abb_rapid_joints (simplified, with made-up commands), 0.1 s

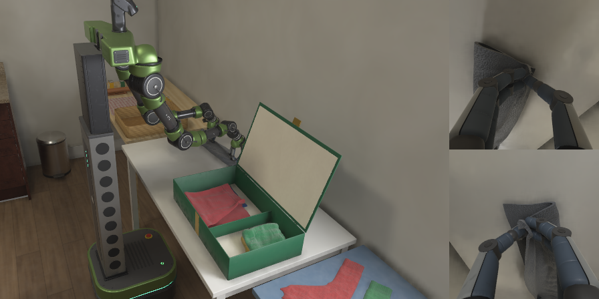R joints -17 23 67 -15 -53 -157, 658 -69 32, 0 0 -100, -100 2 0, 1, tips 0 -5 145, 12 10 148, -12 15 144. L joints -2 17 77 -18 -57 -152, 637 227 31, -1 0 -100, 93 36 0, 0, tips 0 9 145, 12 -6 146, -12 -6 146. Torso joints 678. Base. Camera -389 -1829 1185, 42 77 -47, 89 -46 5
T_ROB_R: MoveAbsJ [-17.0,23.5,67.1,-14.8,-52.5,-157.1], v10, fine, tool0;
T_ROB_R: g_MoveTo 0.8;
T_ROB_R: Set_thumb [0.0,-5.2,145.2];
T_ROB_R: Set_index [11.5,9.9,147.8];
T_ROB_R: Set_middle [-11.5,15.5,144.2];
T_ROB_L: MoveAbsJ [-2.3,17.1,76.5,-17.9,-57.4,-151.8], v10, fine, tool0;
T_ROB_L: g_MoveTo 0.0;
T_ROB_L: Set_thumb [0.0,8.7,144.7];
T_ROB_L: Set_index [11.5,-5.9,145.9];
T_ROB_L: Set_middle [-11.5,-6.2,146.0];
Set_torso [677.7];
Set_base [0.0,0.0,0.0];

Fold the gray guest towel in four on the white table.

T_ROB_R: MoveAbsJ [-17.2,22.2,70.7,-14.5,-54.8,-157.7], v150, fine, tool0;
T_ROB_R: g_MoveTo 0.0;
T_ROB_R: Set_thumb [0.0,24.4,125.9];
T_ROB_R: Set_index [11.5,-17.5,133.5];
T_ROB_R: Set_middle [-11.5,-0.8,137.4];
T_ROB_L: MoveAbsJ [-2.5,16.5,78.9,-17.7,-59.1,-152.2], v100, fine, tool0;
T_ROB_L: Set_thumb [0.0,-19.8,126.7];
T_ROB_L: Set_index [11.5,16.1,134.0];
T_ROB_L: Set_middle [-11.5,16.8,133.7];
